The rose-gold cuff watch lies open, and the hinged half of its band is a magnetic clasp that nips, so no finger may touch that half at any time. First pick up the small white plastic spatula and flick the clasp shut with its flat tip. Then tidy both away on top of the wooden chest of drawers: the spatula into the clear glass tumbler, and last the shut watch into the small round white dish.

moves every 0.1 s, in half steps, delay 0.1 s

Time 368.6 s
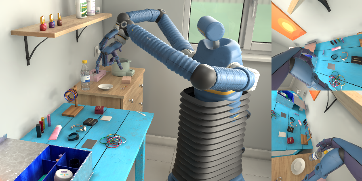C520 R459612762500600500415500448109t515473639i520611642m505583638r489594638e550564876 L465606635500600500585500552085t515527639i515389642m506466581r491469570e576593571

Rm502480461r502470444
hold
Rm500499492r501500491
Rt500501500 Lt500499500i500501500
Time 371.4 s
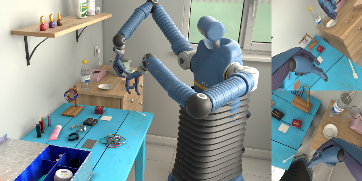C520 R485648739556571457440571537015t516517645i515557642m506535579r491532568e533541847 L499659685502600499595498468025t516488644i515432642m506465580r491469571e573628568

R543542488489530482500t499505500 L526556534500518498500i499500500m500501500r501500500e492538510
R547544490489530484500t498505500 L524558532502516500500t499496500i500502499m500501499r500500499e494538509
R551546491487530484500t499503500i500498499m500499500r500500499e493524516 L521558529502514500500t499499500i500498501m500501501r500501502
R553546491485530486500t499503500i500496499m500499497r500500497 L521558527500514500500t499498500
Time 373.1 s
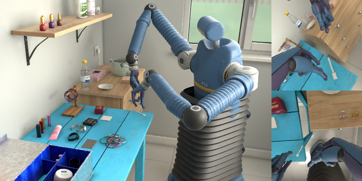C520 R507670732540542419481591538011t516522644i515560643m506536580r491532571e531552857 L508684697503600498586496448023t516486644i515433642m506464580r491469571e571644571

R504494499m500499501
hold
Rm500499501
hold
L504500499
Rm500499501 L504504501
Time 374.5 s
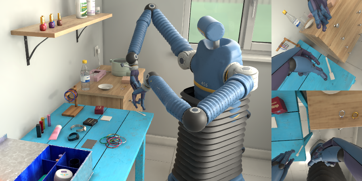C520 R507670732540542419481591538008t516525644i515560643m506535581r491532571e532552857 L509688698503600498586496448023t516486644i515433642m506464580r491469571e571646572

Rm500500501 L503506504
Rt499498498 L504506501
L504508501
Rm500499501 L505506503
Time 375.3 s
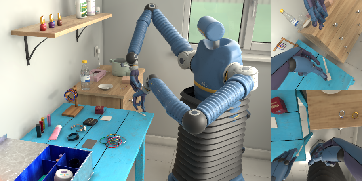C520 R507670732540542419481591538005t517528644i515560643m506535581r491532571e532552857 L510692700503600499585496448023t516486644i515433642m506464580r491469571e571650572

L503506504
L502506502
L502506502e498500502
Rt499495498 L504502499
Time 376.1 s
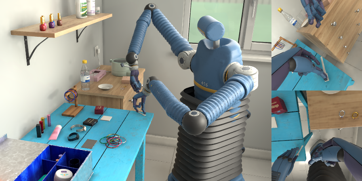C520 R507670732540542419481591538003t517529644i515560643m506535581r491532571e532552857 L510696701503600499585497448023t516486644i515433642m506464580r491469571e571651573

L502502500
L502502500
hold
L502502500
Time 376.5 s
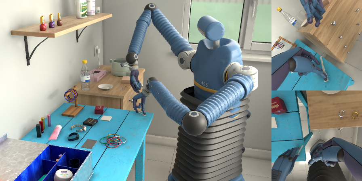C520 R507670732540542419481591538003t517529644i515560643m506535581r491532571e532552857 L510697701503600499585497448023t516486644i515433642m506464580r491469571e571652573

L502502500
L502496500t498498500
Lt498497500
hold
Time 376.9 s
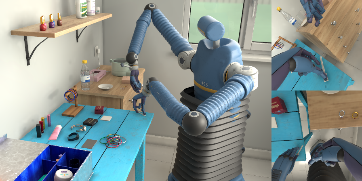C520 R507670732540542419481591538003t517529644i515560643m506535581r491532571e532552857 L510697701503600499585496448023t516486644i515433642m506464580r491469571e571652573

hold
Rt498494499 Lt498497500
Lt498497500
hold
Lt498497500
hold
Lt498497500
hold
Lt498497500
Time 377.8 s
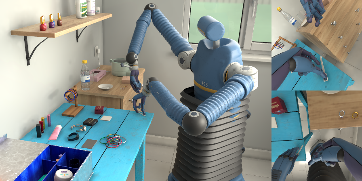C520 R507670732540542419481591538005t517527644i515560643m506535582r491532571e532552857 L510697701503600499585496448022t515485644i515433642m506464580r491469571e571652573

hold
hold
Lt498497500
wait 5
Rt499496498
hold
hold
L504500499
L504500499500504502500t499496500
L504500501500512502500
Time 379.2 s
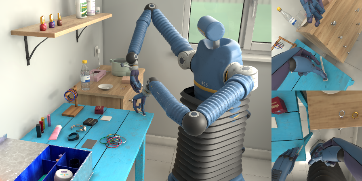C520 R507670732540542419481591538003t517529644i515560643m506535582r491532571e532552857 L510697701503600499585497447022t515485644i515433642m506464580r491469571e571652573

L507500505500520500500
L509500506500528500500
L511500506500534500500t499498500
L513500506500536500500
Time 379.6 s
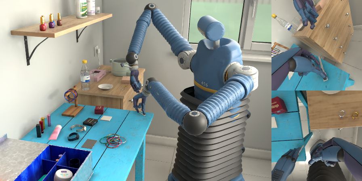C520 R507670732540542419481591538003t517529644i515560643m506535582r491532571e532552857 L511697702503600498575496434020t515484644i515433642m506464580r491469571e572651572

L513500506500536502500
L513500506502534502500
L513500506502534500500t499499500e498492500
L513500506500534500500
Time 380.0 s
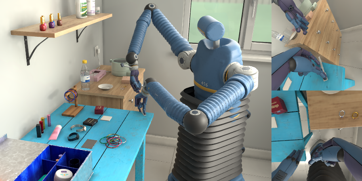C520 R507670732540542419481591538003t517529644i515560643m506535582r491532571e532552857 L513697703502600497556497417021t515484644i515433642m506464580r491469571e572649572

L511500504500532500500
L511500502502524500500
L508496501502516500500
L506490499500508500500
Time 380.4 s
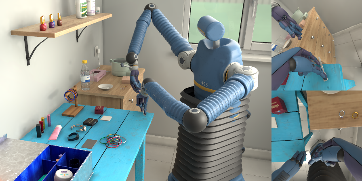C520 R507670732540542419481591538003t517529644i515560643m506535582r491532571e532552857 L515697704501600497538497408021t515484644i515433642m506464580r491469571e571647572

L504476499t498499500
L502456498502498500500t499500500
R506502497 L502440487504494501500
R508518490 L504436463505488503500e529468467
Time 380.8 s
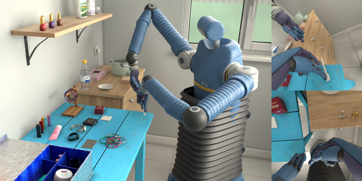C520 R507670732540542419481591538003t517529644i515560643m506535582r491532571e532552857 L515691704501600497537497407022t515485644i515433642m506464580r491469571e571645572

R511534484 L505442436507484505500
R513542481t498494499 L503456416509480506500t500499500
R515546479 L502470406509478506500
R515546481 L503474404509478506500
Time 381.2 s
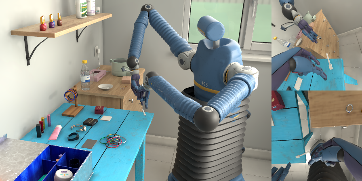C520 R509678729540542419481591538004t517528644i515560643m506535582r491532571e525553852 L515681690497600503549504413022t516485644i515433642m506464580r491469571e582640561

R515544481t499495499 L503474404507478507500
R515544481 L504474406507478505500e589496450
R513546483 L502474408509480505500e588494456
R510548486 L502476410507480507500e586498460
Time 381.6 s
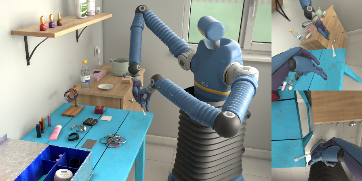C520 R512688725540542419481591538005t517527644i515560643m506535582r491532571e514554842 L515675670492599508562511422022t516485644i515433642m506464580r491469571e601641549

R506546491 L504478420507482505500e576502468
R505540495 L503484437505486503500e559502477
R502530498 L501486457503490504500
R502514500 L502490479
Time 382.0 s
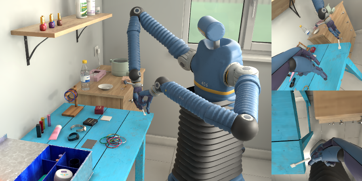C520 R513698723540542419481591538006t517527644i515560643m506535582r491532571e504556832 L515672654487599512570517431022t516485644i515433642m506464580r491469571e618640542

L503496495
L502498500500500500500
hold
hold
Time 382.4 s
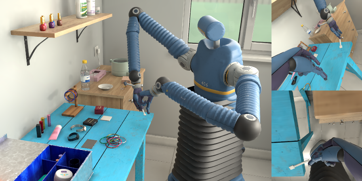C520 R513700723540542419481591538006t517527644i515560643m506535582r491532571e502557829 L515671653487598512571518432022t516485644i515433642m506464580r491469571e620640541

R502498489
R502498479
R504498475
R506498477t499496498 L504496499
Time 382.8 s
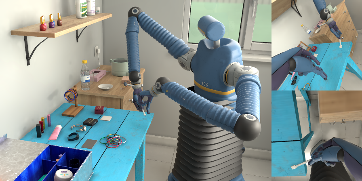C520 R513700720540542419481591538006t517527644i515560643m506535582r491532571e501556826 L515672653487598512571518432022t516485644i515433642m506464580r491469571e620640541

R506496479
R505496483
R504496489
hold
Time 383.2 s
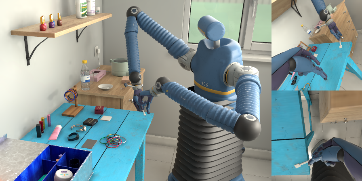C520 R513700716540542419481591538004t517529644i515560643m506535582r491532571e498554819 L515671653487598512571518432022t516485644i515433642m506464580r491469571e620640541

hold
Rt498501498i500497499
Rt498505498i500494500
L502498500
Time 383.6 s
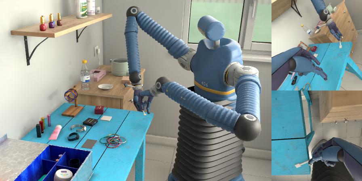C520 R513700716540542419481591538000t517532644i515559642m506535582r491532571e498554819 L515671653487598512571518432022t516485644i515433642m506464580r491469571e620640541

Rt499504498i500495500
Rt499500499i500493500
Rt499504499i501494498m500500499r500500499
Rt499508498i501489495m500500497r500500496
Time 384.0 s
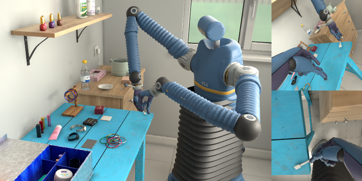C520 R513700715540542419481591538000t517537643i515554644m506535582r491532571e498554819 L515672653487598512571518432022t516485644i515433642m506464580r491469571e620640541

Rt499514498i502487493
Rm500500496r500500496
Rm500500496r500501496
hold
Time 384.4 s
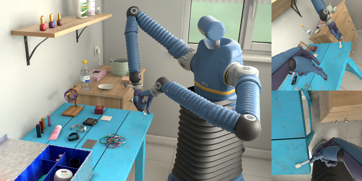C520 R513700715540542418481591538000t516538643i515552642m506536580r491532566e498554819 L515672653487598512571518432022t516485644i515433642m506464580r491469571e620640541

Rm500500496r500501496
R502498500502500500500
Rr500501497
Rm501500496r500501497
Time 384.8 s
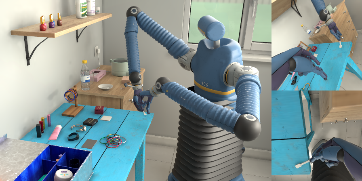C520 R513700715540542419481591538000t516538643i515552642m506536579r491533562e498554819 L515672653487598512571518432022t516485644i515433642m506464580r491469571e620640541

R502496502
R502482502502498502500t500513498r500501498
R500462500505494503500
R493438493511486506500t500513499m500500496r500502499
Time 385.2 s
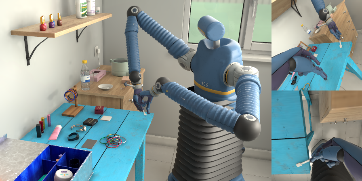C520 R513698716541543420481590539000t517539643i515553642m507536578r491534559e499554820 L515672653487598512571518432022t516485644i515433642m506464580r491469571e620640541

R485426486516480509500e534466510
R473434476519476513500e517484505
R462450470519474515500e495504497
R456462467517472517500e480516489
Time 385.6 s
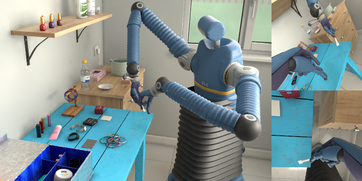C520 R509685713548556432468583545000t517539644i515553642m507536577r491536558e506547822 L515671653487598512571518432022t516485644i515433642m506464580r491469571e620640541

R455466465517472517500e473522483
R457466465517472517500e470524477
R458466467517474517500e468522471
R458466467518474519500e466524469
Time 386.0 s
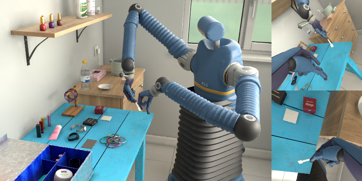C520 R499679707552570451448571547000t517539644i515553642m507536577r491536558e502550820 L515672653487598512571517432022t516485644i515433642m506464580r491469571e620640541

R459468465518472519500e463526464
R459470465517472517500e462528460
R459468465517474517500e464526458
R460468467517474517500e464528458
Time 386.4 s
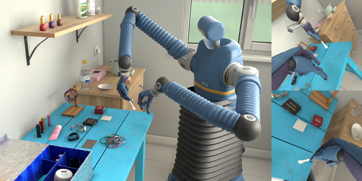C520 R490673701550582472430557543000t517539644i515553642m507536577r491536558e495554813 L515672653487598512571518432022t516485644i515433642m506464580r491469571e620640541

R460470467518474519500e464532456
R459472465518472519500e465530453
R459472463516472520500e466534455
R457474463512472522500e466538459
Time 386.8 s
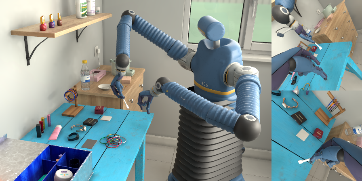C520 R480668694542591493416541534000t517539644i515553642m507536577r491536558e489560805 L515672653487598512571518432022t516485644i515433642m506464580r491469571e620640541

R455480465510474523500e476524454
R453482464510474523500e481512452
R453484462508472525500e478524457
R451486462506472525500e483518462
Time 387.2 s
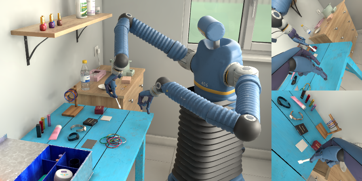C520 R468664687526596508405524519000t517539644i515553642m507536577r491536558e484564797 L515672653487598512571518432022t516485644i515433642m506464580r491469571e620640541

R451490464505472526500e491504459
R451490462503472526500i501489495m500500496e491504463
R451490462503472526500e481528475
R451494464503474526500e482530477
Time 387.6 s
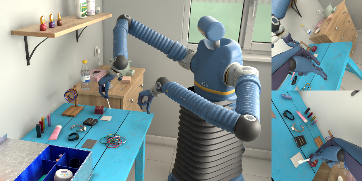C520 R456663679506599515400506498000t517539644i515553642m506536577r491536558e482566790 L515671653487598512571518432022t516485644i515433642m506464580r491469571e620640541

R449494464503474526500e489514473
R449492464503472526500e495502472
R449494464503472526500e494506475
R449502464501472526500
